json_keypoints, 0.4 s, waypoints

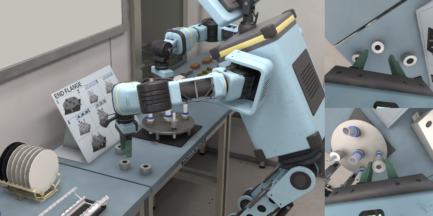R 504 -58 150, 0 0 -100, 84 -53 0, 34. L 451 354 73, 0 0 -100, 74 -67 0, 59. Base. Camera -411 1769 908, 42 -83 -37, -90 -45 -1
{"right": {"points": [504.3, -58.1, 269.5, 481.3, -43.1, 149.6, 527.1, -72.1, 149.5]}, "left": {"points": [451.3, 354.0, 192.6, 480.0, 327.2, 72.6, 421.9, 380.1, 72.7]}, "base": [0.0, 0.0, 0.000]}

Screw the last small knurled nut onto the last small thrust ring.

{"right": {"points": [504.3, -58.3, 269.8, 485.4, -46.0, 149.9, 523.0, -69.8, 149.7]}, "left": {"points": [453.5, 365.7, 183.3, 484.0, 341.0, 63.3, 422.3, 389.8, 63.4]}, "base": [0.2, -0.1, 0.000]}
